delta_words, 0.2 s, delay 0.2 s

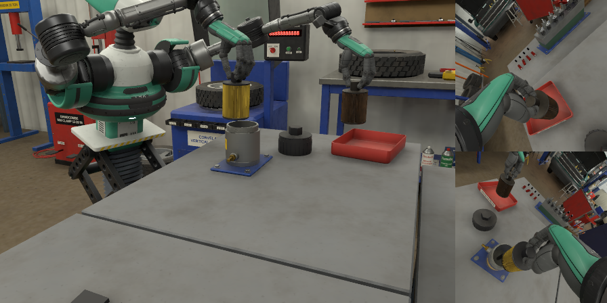R 22 114 1020, 0 100 0, 95 0 -30, 19, tips 16 28 125, 21 62 126, 4 61 125, -12 55 122, -28 57 109. L 364 158 1126, -1 100 -1, -81 -1 58, 18, tips 14 -28 124, 22 -61 125, 4 -62 126, -13 -56 122, -28 -58 109. Base. Camera 369, -1 30 95, 100 2 0

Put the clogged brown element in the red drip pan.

R right 16 down 8 away 22 ccw 3 close 15t502522493i499484494m500494498r500501500l500500500 L right 44 down 40 away 11 ccw 5 close 15t501481494i498513495m501510496r500500500l500500500 B500500500
